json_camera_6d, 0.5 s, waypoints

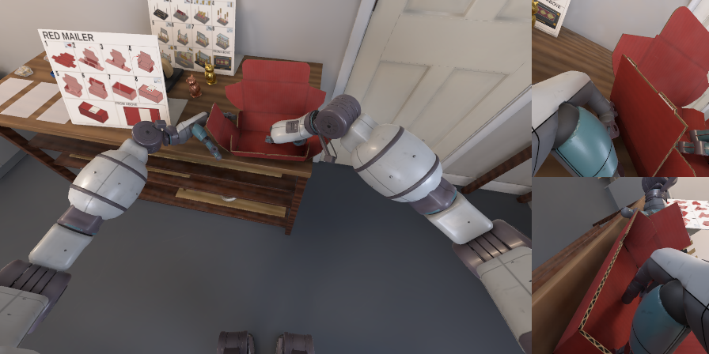R 65 -121 727, 3 7 100, -99 -10 4, 46, tips 16 13 152, 20 103 154, 9 54 92. L -135 -145 741, 89 37 27, -20 85 -49, 119, tips 24 37 141, 30 -47 86, 6 -165 143. Base. Camera 1345, 0 -54 -84
{"right": {"position": [0.065, -0.121, 0.727], "rotation": [-0.106, 0.992, -0.066, -0.994, -0.103, 0.041], "gripper": 0.046, "thumb": [0.016, 0.013, 0.152], "index": [0.020, 0.103, 0.154], "middle": [0.009, 0.054, 0.092]}, "left": {"position": [-0.135, -0.145, 0.741], "rotation": [0.415, -0.384, -0.825, -0.198, 0.846, -0.494], "gripper": 0.119, "thumb": [0.024, 0.037, 0.141], "index": [0.030, -0.047, 0.086], "middle": [0.006, -0.165, 0.143]}, "base": [0.000, 0.000, 0.000]}

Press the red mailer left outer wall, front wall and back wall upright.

{"right": {"position": [0.065, -0.115, 0.739], "rotation": [-0.101, 0.992, -0.078, -0.994, -0.098, 0.036], "gripper": 0.048, "thumb": [0.021, 0.012, 0.154], "index": [0.021, 0.105, 0.154], "middle": [0.009, 0.054, 0.092]}, "left": {"position": [-0.119, -0.144, 0.740], "rotation": [0.415, -0.386, -0.824, -0.198, 0.845, -0.496], "gripper": 0.119, "thumb": [0.024, 0.038, 0.141], "index": [0.030, -0.047, 0.086], "middle": [0.006, -0.172, 0.140]}, "base": [0.000, 0.000, 0.000]}
